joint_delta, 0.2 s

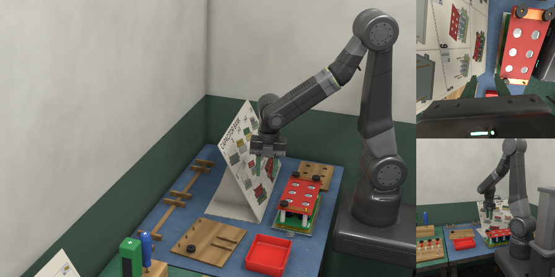R joints -22 19 108 0 53 102, 406 71 948, 0 -1 -100, -98 -19 0, 40. Torso joints 424. Base. Camera 108 1512 1766, 29 -85 -43, -94 -33 2

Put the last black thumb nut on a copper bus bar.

R448549449505499334500 B500500500
